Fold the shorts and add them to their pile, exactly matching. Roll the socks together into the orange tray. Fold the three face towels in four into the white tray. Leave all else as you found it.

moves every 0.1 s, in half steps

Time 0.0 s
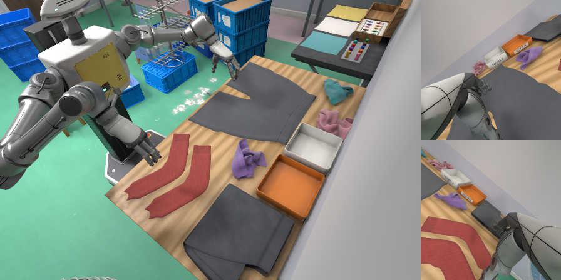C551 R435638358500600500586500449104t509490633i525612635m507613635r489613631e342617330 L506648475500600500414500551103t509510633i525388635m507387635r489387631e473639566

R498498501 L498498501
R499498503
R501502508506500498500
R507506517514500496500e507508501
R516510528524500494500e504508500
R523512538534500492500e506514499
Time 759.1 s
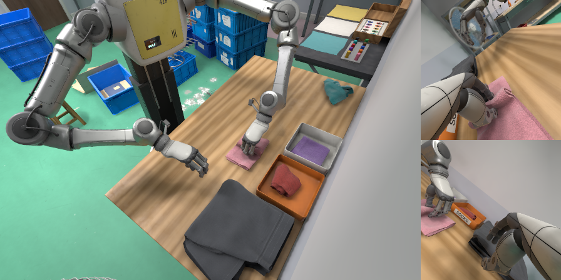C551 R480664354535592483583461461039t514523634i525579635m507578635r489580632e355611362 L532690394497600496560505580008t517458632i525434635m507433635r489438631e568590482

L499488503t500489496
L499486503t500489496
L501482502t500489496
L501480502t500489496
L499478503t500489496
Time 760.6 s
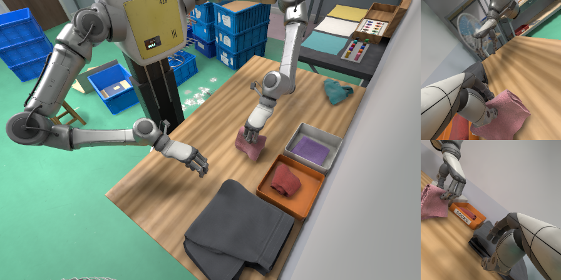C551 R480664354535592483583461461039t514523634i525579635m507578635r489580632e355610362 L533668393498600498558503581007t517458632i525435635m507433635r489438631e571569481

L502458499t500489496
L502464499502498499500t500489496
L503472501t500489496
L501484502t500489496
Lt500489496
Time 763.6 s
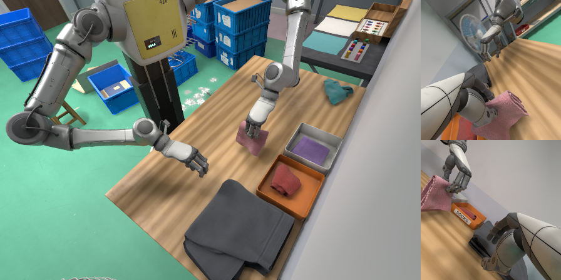C551 R480664354535592483583461461039t514523634i525579635m507578635r489580632e355610361 L534659393499600500558500582007t517458632i525435635m507433635r489438631e570561480

Re504502489 Lt500489496e498506501
Re504506489 Lt500489496e498508501
Re502508490 Lt500489496e499510503
Re502508490 Lt500489496e499510503
Re503510488 Lt500489496e497512503
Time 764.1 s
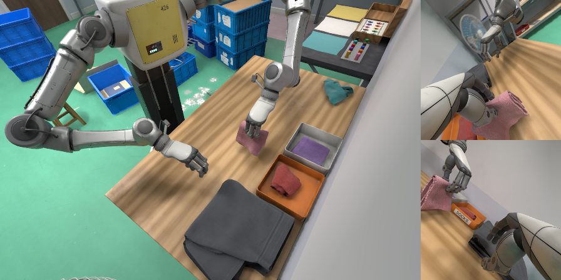C551 R480664354535592483583461461039t514523634i525579635m507578635r489580632e355611359 L534659393499600500558500582007t517458632i525435635m507433635r489438631e570562481

Re503512488 L499496503t500489496e497514503
Re503512488 Lt500489496e498514505
Re503510488 Lt500489496e496514506
Re503512488 Lt500489496e495516504
Re502512490 Lt500489496e496518506
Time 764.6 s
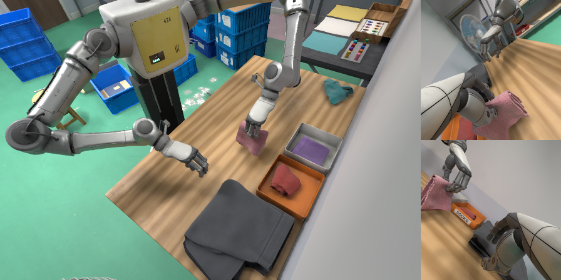C551 R479664354535592483583461461039t514523634i525579635m507578635r489580632e355614356 L533659393499600500558500582007t517458632i525435635m507433635r489438631e569564483

Re502512490 Lt500489496e496518506
Re502512490 Lt500489496e495518504
Re503512492 Lt500489496e495518504
Re504510494 L499500503t500489496e497516503
Re504508494 Lt500489496e496516502
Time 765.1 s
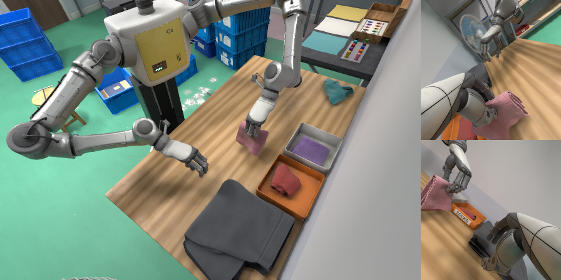C551 R480664354535592483583461461039t514523634i525579635m507578635r489580632e354617355 L533659393499600500558501582007t517458632i525435635m507433635r489438631e568568485

Re502508495 Lt500489496e496514502
R499500503 Lt500489496
Re504506498 L501498502t500489496e499510498
Lt500489496e499508498
Lt500489496
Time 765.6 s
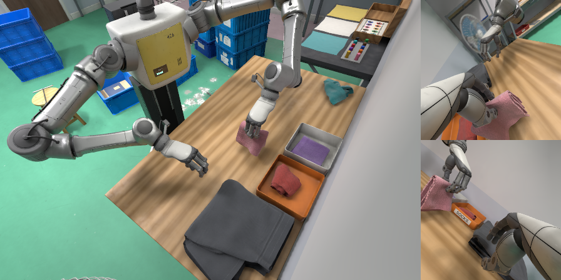C551 R479664355535592483583461461039t514523634i525579635m507578635r489580632e354618354 L534659393499600500558500582007t517458632i525435635m507433635r489438631e567569486

R501498502 Lt500489496
Lt500489496
Lt500489496
Lt500489496
Lt500489496
Lt500489496
Lt500489496
Lt500489496
Lt500489496
Lt500489496
Lt500489496
Lt500489496
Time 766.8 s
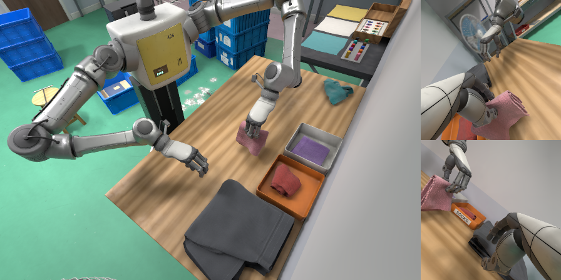C551 R480664354535592483583461461039t514523634i525579635m507578635r489580632e354618354 L534659393499600500558500582007t517458632i525435635m507433635r489438631e567569486

L507494495t500489496
L517484484t500489496
L529476470t500489496
L537468460499500498500t500489496
L543466453t500489496
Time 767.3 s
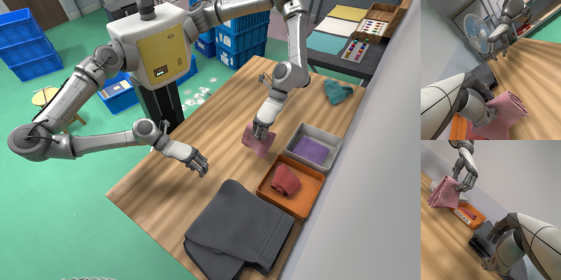C551 R480664354535592483583461461039t514523634i525579635m507578635r489580632e354618354 L540654386499600500558500582007t517458632i525435635m507433635r489438631e566570484

L546466450t500489496
L547472452t500489496
L546478454t500489496
L547486458t500489496
L546492460t500489496
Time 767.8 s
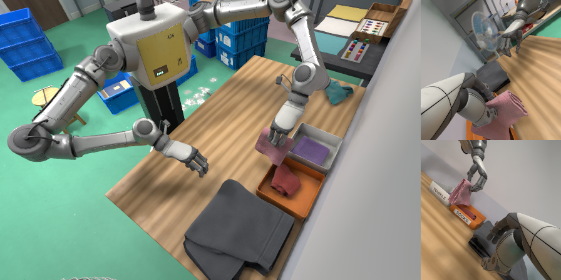C551 R480664354535592483583461461039t514523634i525579635m507578635r489580632e354618354 L552649373499600500558500582007t517458632i525435635m507433635r489438631e564574475

L547496462t500489496
L549500462t500489496
L549498462t500489496
L549500462t500489496
L545498463t500489496
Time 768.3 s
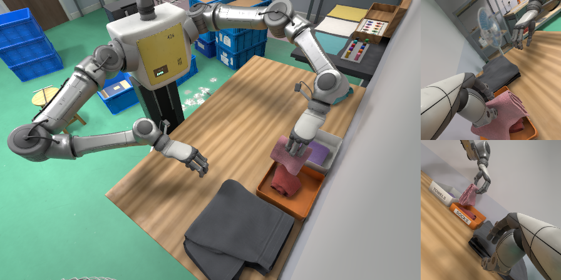C551 R480664354535592483583461461039t514523634i525579635m507578635r489580632e354618354 L565649362499600500558500582007t517458632i525435635m507433635r489438631e559583464

L541500469t500489496
L535498476t500489496
L526498484t500489496
L517502495498500501500t500489496
L516510506496500502500t500489496
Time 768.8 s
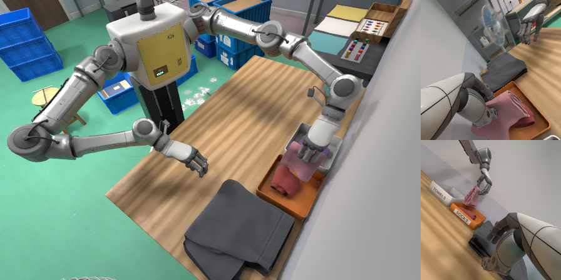C551 R479664354535592483583461461039t514523634i525579635m507578635r489580632e354618354 L573649357498600500558501581007t517458632i525435635m507433635r489438631e552596452

L519522518493500503500t500489496
L522534530490500507500t500489496
L523538538486498508500t500489496
L523538538487498510500t500489496
L522530536488500507500t500489496
